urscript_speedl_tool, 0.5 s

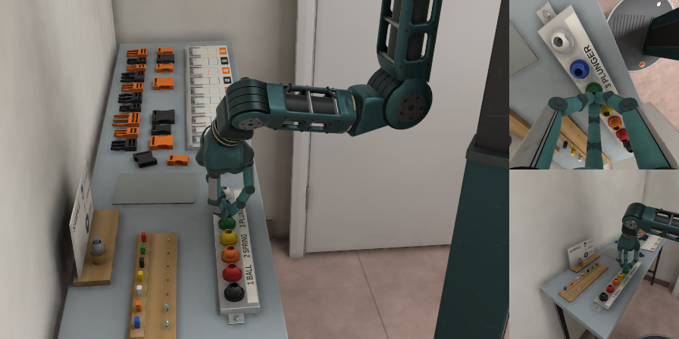R -50 684 1018, 0 100 0, 58 0 -82, 2, tips 0 -9 152, 8 4 153, -8 5 152. Base. Camera 738, 0 51 86, 100 0 0

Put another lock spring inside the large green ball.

speedl(in_tool([0.001, -0.001, 0.006, 0.00, 0.00, 0.00]), a=5)
rq_move(255)
set_thumb([0.000, -0.010, 0.004])
set_index([0.013, 0.007, 0.007])
set_middle([-0.011, 0.007, 0.006])
set_base([0.000, 0.000, 0.000])
